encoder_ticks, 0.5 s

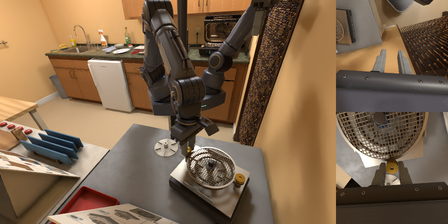R joints -27 45 -30 84 1 57 154, 536 -160 133, 0 0 -100, 51 -86 0, 25. L joints 25 14 73 77 -29 113 79, 354 158 453, 0 0 -100, -61 79 0, 24. Torso joints 570. Base. Camera 884 -286 539, -82 15 -56, 22 97 -6
1736,2556,1708,3000,2056,2701,3801,25,2336,2209,2882,2921,1718,3332,2942,24,570,0,0,2048

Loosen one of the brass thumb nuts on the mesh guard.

1832,2527,1865,3001,1923,2709,3215,0,2336,2210,2882,2921,1718,3332,2942,24,570,0,0,2048
